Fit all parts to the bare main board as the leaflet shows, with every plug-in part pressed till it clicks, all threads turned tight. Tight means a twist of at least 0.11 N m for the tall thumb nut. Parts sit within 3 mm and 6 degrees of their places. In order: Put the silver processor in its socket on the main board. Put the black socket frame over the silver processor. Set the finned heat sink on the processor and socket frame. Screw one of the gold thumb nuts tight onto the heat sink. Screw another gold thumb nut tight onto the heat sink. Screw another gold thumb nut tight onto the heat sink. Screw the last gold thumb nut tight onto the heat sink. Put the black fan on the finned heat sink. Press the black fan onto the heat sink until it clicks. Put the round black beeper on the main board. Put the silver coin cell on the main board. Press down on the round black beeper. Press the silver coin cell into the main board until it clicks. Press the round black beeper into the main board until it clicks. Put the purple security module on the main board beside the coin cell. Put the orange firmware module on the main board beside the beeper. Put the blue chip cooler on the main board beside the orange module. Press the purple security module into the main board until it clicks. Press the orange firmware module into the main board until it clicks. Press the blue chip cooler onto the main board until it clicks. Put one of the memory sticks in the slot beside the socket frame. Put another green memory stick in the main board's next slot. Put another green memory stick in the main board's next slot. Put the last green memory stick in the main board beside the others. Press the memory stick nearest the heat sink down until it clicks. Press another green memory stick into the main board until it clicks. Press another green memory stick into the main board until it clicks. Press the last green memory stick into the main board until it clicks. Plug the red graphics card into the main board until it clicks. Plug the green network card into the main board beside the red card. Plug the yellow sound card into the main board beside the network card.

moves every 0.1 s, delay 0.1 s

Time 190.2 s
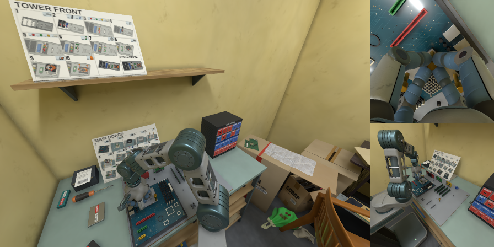C530 R444666339500600500468500595009t500486657i514500657m500514657r485500657e502562321

R501499500500560500500
R501499500500560500500
R501499499500560500500t500528482e503502500
R501499499500560500500
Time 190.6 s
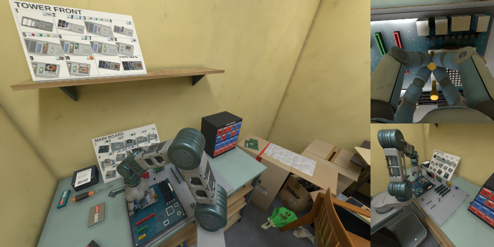C530 R444666339500600500552500585009t500486657i514500657m500514657r485500657e502562321

R501499499500560500500
R501499499500560500500
R501499499500560500500
R501499499500547500500
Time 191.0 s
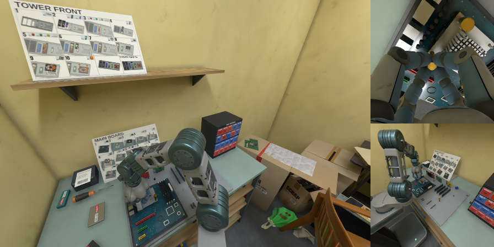C530 R444666339500600500597500525009t500485657i514500657m500514657r485500657e502562321

R500499499500524500500
hold
hold
hold
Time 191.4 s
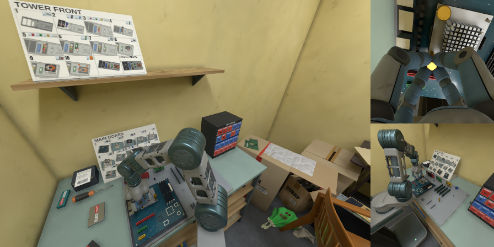C530 R444666339500600500600500493010t500485657i514500657m500514657r485500657e502562321

Rt500515493i479500487m500478487r522500487
Rt500499500i499500500m500499500r499500500
Rt500498500i502500500m500502500r498500500
Rt500496500i504500500m500504500r496500500
Rt500495499i505500499m500505499r495500499
Rt500495499i505500499m500506499
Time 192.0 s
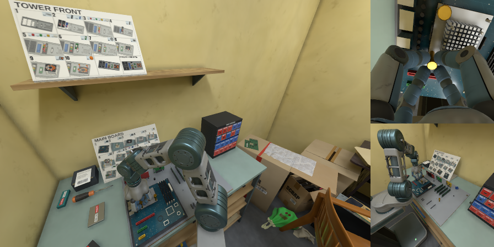C530 R444665339500600500600500493018t500481658i518500657m500518657r481500657e502562321

Rt500497500i505500500m500504500r497500500
Ri505500500
R501499501i504500501
R501498501i504500501
R500497501500487500500i504500502
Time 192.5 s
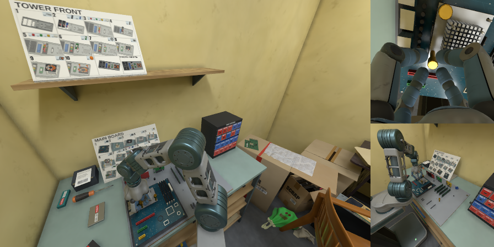C530 R444665339500600500600500493025t500478657i521500656m500522657r478500657e503562321

R500498500500464500500
R500499500500446500500i501500501
R500499500500440500500i498500500
R500499500500440500500
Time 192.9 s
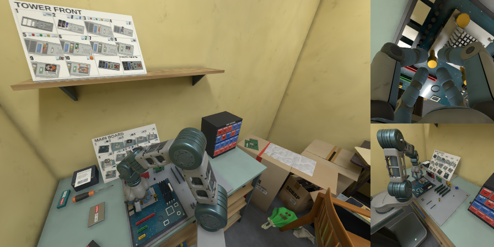C530 R444664339500600500588500547025t500478657i524500658m500522657r478500657e503562321

R500500500500440500500
R500500500500440500500
R500500500500440500500i499500500
R500500500500440500500
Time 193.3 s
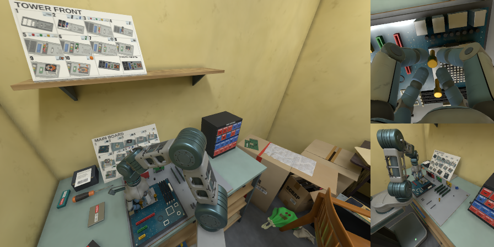C530 R444664339500600500520500598025t500478657i522500657m500522657r478500657e503562321

R500500500500440500500
R500500500500440500500
R500500500500440500500e503502500
R500500500500440500500
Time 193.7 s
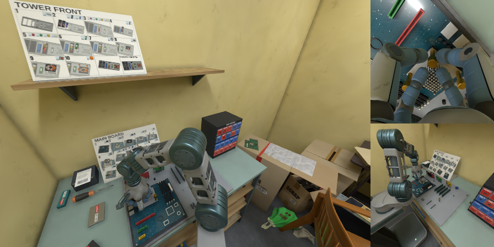C530 R444664339500600500437500577025t500478657i522500657m500522657r478500657e503562321

R501500500500440500500
R500500500500440500500
R500500500500441500500
R500500500500441500500
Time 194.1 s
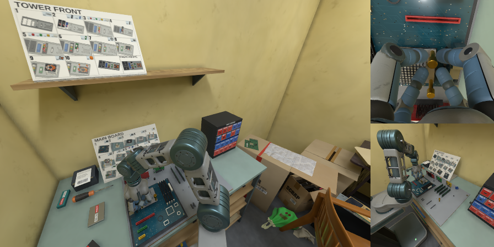C530 R444664339500600500400500501025t500478657i522500657m500522657r478500657e503562321

R500500500500440500500
R500500500501440500500
R500499500501440500500
R500499500500440500500
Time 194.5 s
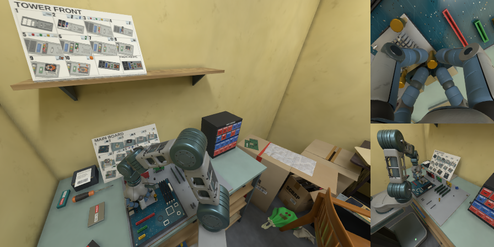C530 R444664339500600500435500424025t500478657i522500657m500522657r478500657e503562321

R500500500500440500500
R500501500500440500500
R500500500500440500500
R500501500500440500500e500504501
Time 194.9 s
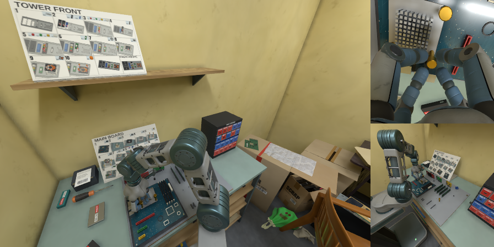C530 R444664339500600500507500400025t500478657i522500657m500522657r478500657e503562321

R500503500500440500500
R501503500500453500500
R499502500500476500500
hold
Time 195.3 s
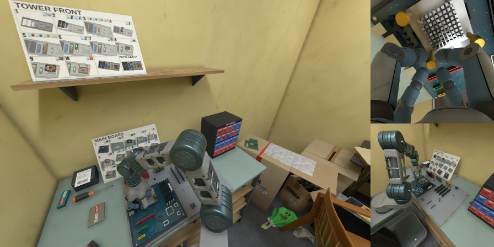C530 R444665339500600499577499437025t500478657i522500657m500522657r478500657e503564321

hold
hold
Rt500510500i495500500m500490500r510500500
hold
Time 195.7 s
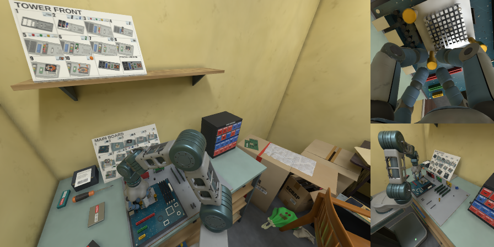C530 R444665339501600500581499441022t500480658i521500658m500521657r480500657e503564321

Rt500505500i495500500m500495500r505500500
Rt500500499i495500500m500501500r500500499
Ri495500500m500500499
Rt500509496i492500496m500490495r511500495
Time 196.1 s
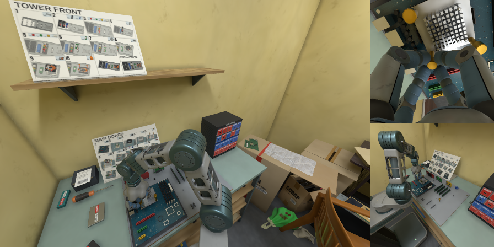C530 R444665339500600500581499441015t500483658i516500658m500517658r483500658e503564321

Rt500519491i478500486m500474486r526500486
Rt500523487i471500479m500468479r533500479
R501500500500513500500m500469480
R501499500501536500500r531500480
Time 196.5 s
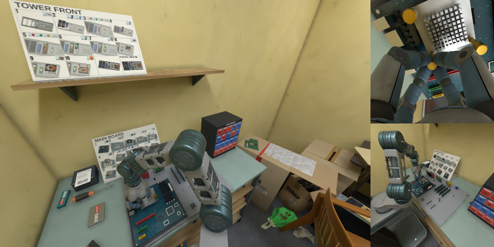C530 R444666339500600499577499436010t500485657i514500657m500514657r485500657e503564321

R501499500501553500500t500523486i470500479m500468478r533500478
R500499500500559500500t500525484i467500475m500465474r536500474
R501499500500560500500t500527482i464500471m500462470r539500470
R501499500500560500500t500529481i462500469m500460468r541500468
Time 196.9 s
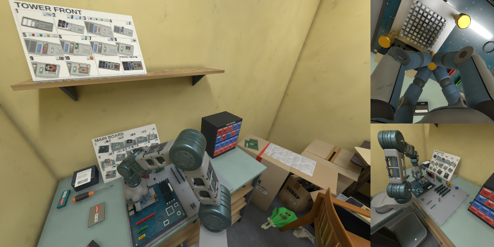C530 R444666339500600500506500400010t500486657i514500657m500514657r485500657e503563321

R500499500500560500500
R500499500500559500500t500528481e501502500
R501499500500546500500
R501499500500523500500
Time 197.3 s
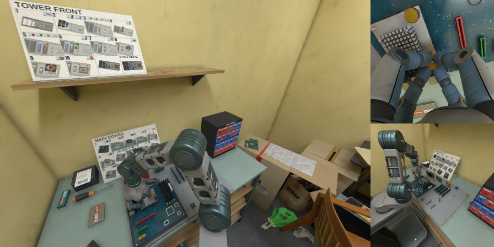C530 R444666339500600500437500423009t500486657i514500657m500514657r486500657e503563321

hold
hold
R501499500500524500500t500524486i468500477m499466476r535500476
R501499500500549500500t500524485i467500475m499465474r536500474
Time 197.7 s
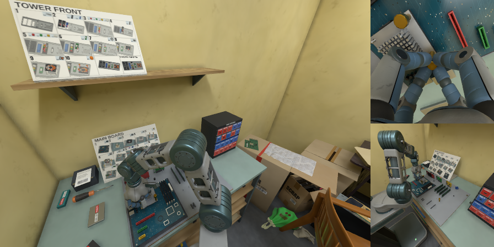C530 R444666339499600500420500440010t500486657i514500657m500514657r486500657e503563321

R501499500500559500500t500527483i464500471m499461470r539500470
R501499500500560500500t500528481i462500469m499460468r541500468
R501499500499560500500m499460468
R501499500499560500500m499460468
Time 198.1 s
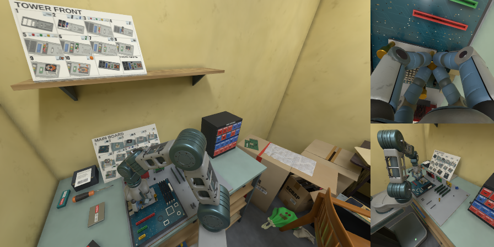C530 R444666339499600500403499523009t500486657i514500657m500514657r486500657e503563321

R501499500500560500500t500528482m499460468
R501499500500556500500e501501500
R501499500500535500500
R501499500499513500500
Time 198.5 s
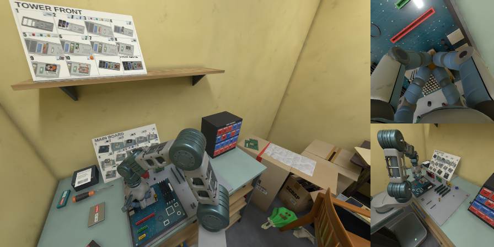C530 R444666339500600501440499580009t500486657i514500657m500514657r486500657e503563321

hold
hold
R501499500500524500500m499460468
R501499500500549500500m499460467
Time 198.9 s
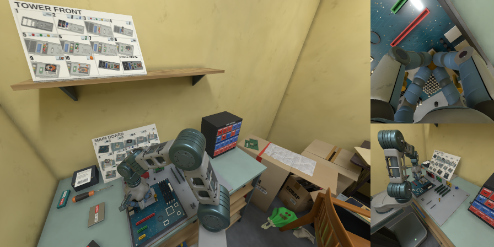C530 R444666339500600500447500585009t500486657i514500657m500514657r486500657e503563321

R501499500500559500500m499460467
R501499500500560500500m499460467
R501499500500561500500m499460467
R501499500500561500500m499460467
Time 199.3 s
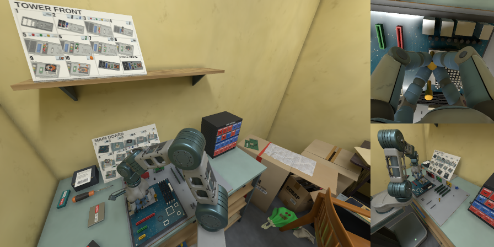C530 R444666339500600500538500592009t500486657i514500657m500514657r486500657e502562321

R501499500500561500500m499460467e503501500
R501499500500557500500m498460467
R501499500501536500500m498460467
R501499500501514500500t499528482m498460468
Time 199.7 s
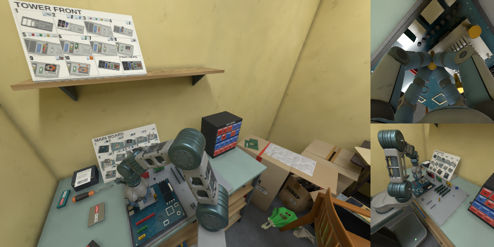C530 R444666339500600500590500543010t500486657i514500657m500514657r486500657e502562321

Rm498460467r540499468
Rm498460467
Rt500521487i469500478m499468477r532500478
Rt500508496i489500494m499488494r512500494
Rt500499500i501500500m500501500r499500500
Rt500497500i503500500m500503500r497500500
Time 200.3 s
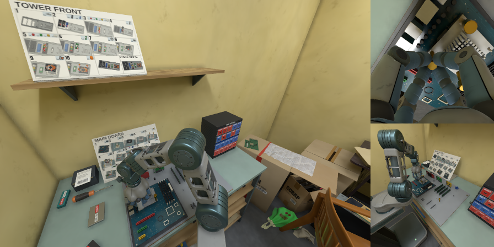C530 R444665339500600500591500542010t500485657i515500657m500514657r485500657e502562321

R500499500500501500500t500495500i505500500m500505500r495500500
Rt500493499i507500499m500508499r492500499
Rt500493500i507500500m500507500r493500500
Rt500497500i504500500m500504500r496500500
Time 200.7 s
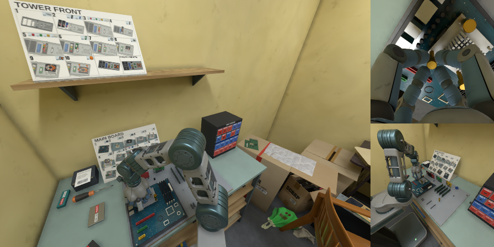C530 R444665339500600500591500541023t500478657i521500657m500521657r479500657e502562321

R500499500
R501493500
R504486502500497500500
R515482508500486500500
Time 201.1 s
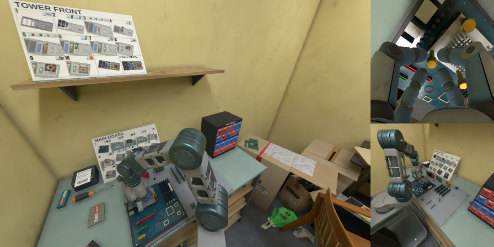C530 R444663339500600500591500541028t500476657i524500657m500523657r477500657e504562321

R529484516500475500500
R541491522500465500500
R548497525499459499500
R550500526500456499500
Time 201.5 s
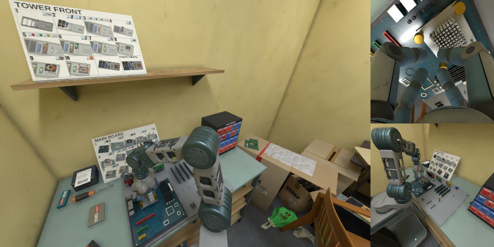C530 R457658346500600500568500574028t500476657i524500657m500523657r477500657e517559320

R551501527500455500500
R551501527500455500500
R550501527500455499500
R549501527500455499500
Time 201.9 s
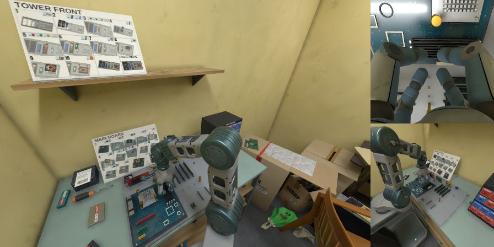C530 R479658358499600500509500600028t500476657i524500657m500523657r477500657e530559318

R550501527500455499500
R550500527500455500500
R550500527500455500500
R550501526501455499500
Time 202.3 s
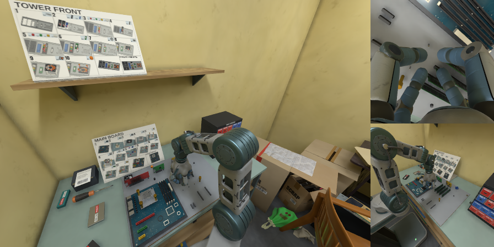C530 R500659369499600500446500584028t500476657i524500657m500523657r477500657e538559317

R549501526501456499500
R544501524500460500500
R537503521500466500500
R523509512501479499500
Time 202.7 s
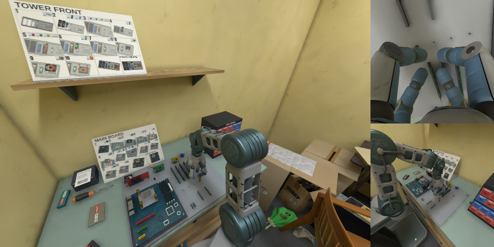C530 R520659380499600499408499539028t500476657i524500657m500523657r477500657e543561321

R509512504501491499500e504505506
R501509500
R500503500
hold
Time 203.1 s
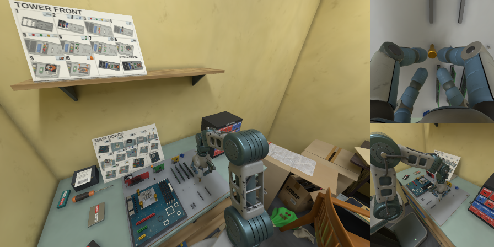C530 R525663382500600500403500526028t500476657i524500657m500523657r477500657e544562322

hold
R499507500
R499514500
R499517500
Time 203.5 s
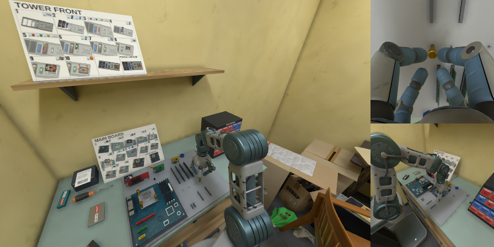C530 R524665382500600500403500526028t500476657i524500657m500523657r477500657e544563324

R500515500
R500514499
R500511500
R500506500
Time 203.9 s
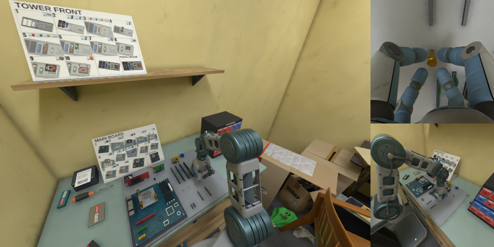C530 R524671382500600500404500526028t500476657i524500657m500523657r477500657e543564326

hold
hold
hold
Rt500512500i489500500m500489500r512500500
hold
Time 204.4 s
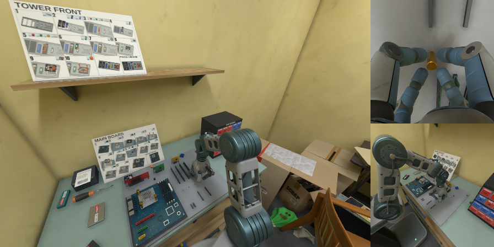C530 R524672382500600500404500526028t500476657i524500657m500523657r477500657e543564327

Rt500508500i491500500m500492500r508500500
Rt500507496i488500494m500488494r512500494
Rt500517488i474500483m500473482r527500481
Rt500524483i465500473m500464472r536500472
